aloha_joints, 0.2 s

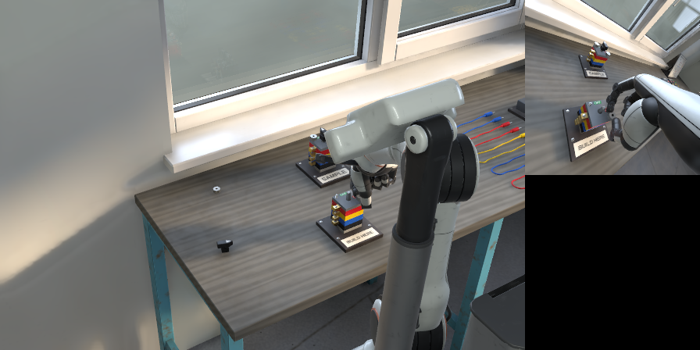R joints 25 -7 132 -43 25 43, 497 -237 97, 2 -4 -100, 72 -69 4, 0, tips 12 53 154, 37 77 157, 9 63 98, -14 59 89, -30 58 79. Torso joints 348. Base. Camera -514 642 1128, 70 -41 -59, -50 -86 0
[0.436, -0.125, 2.303, -0.749, 0.431, 0.743, 0.00, 0.012, 0.053, 0.154, 0.037, 0.077, 0.157, 0.009, 0.063, 0.098, -0.014, 0.059, 0.089, -0.030, 0.058, 0.079, 0.348, 0.000, 0.000, 0.000]

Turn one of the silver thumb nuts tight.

[0.437, -0.125, 2.304, -0.749, 0.430, 0.742, 0.00, 0.022, 0.059, 0.151, 0.032, 0.070, 0.153, 0.009, 0.063, 0.098, -0.014, 0.059, 0.089, -0.030, 0.058, 0.079, 0.348, 0.000, 0.000, 0.000]
